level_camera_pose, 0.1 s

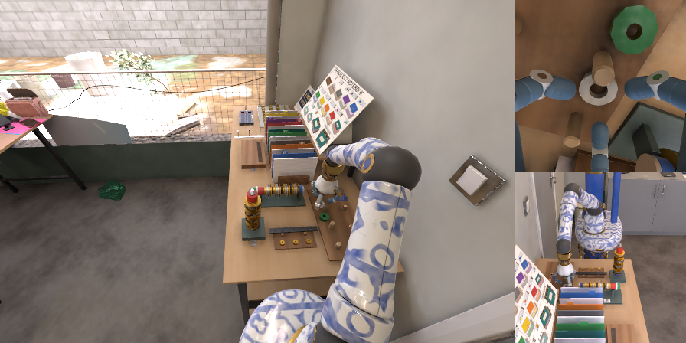R 274 696 566, -1 100 0, -100 -1 7, 50, tips 0 -33 133, 29 16 134, -28 16 133. Base. Camera 735, 0 68 74, 100 0 0
R568674391499600500400499507050t500500500i500500500m500500500 B500500500

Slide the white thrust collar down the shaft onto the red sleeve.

R569676392499600500400499507050i500499499m499501500
